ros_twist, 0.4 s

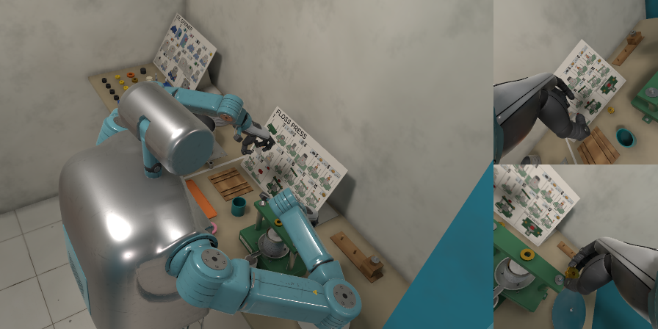R 458 -103 244, 0 0 -100, 100 0 0, 22, tips 15 27 124, 24 64 125, 6 65 125. L 506 216 288, 0 0 -100, -98 20 0, 23, tips 16 -20 106, 16 -74 108, 7 -44 74. Base. Camera -200 -653 1264, 45 58 -68, 84 -53 10

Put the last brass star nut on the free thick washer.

right_twist: {linear: {x: 0.000, y: 0.000, z: -0.014}, angular: {x: 0.00, y: 0.00, z: 0.00}}
right_gripper: {position: 0.008}
right_thumb: {thumb_x: 0.000, thumb_y: 0.000, thumb_z: 0.000}
right_index: {index_x: 0.000, index_y: 0.000, index_z: 0.000}
right_middle: {middle_x: 0.000, middle_y: 0.000, middle_z: 0.000}
left_twist: {linear: {x: 0.000, y: 0.000, z: 0.000}, angular: {x: 0.00, y: 0.00, z: 0.00}}
left_gripper: {position: 0.023}
left_thumb: {thumb_x: 0.000, thumb_y: 0.000, thumb_z: 0.000}
left_index: {index_x: 0.000, index_y: 0.000, index_z: 0.000}
left_middle: {middle_x: 0.000, middle_y: 0.000, middle_z: 0.000}
cmd_vel: {linear: {x: 0.000, y: 0.000}, angular: {z: 0.000}}
